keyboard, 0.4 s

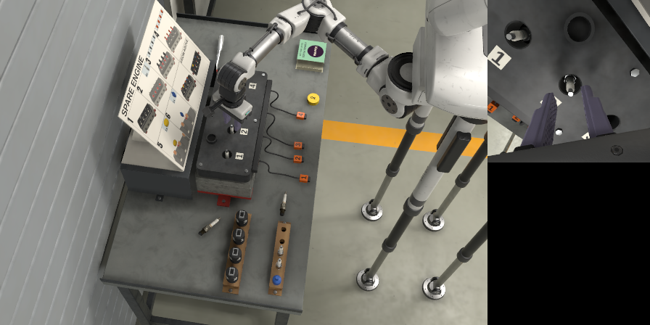R -37 1478 956, -1 100 0, -77 -1 64, 30. Base. Camera 1681, 0 87 48, 100 0 0

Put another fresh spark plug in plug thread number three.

> d30 r5 s77
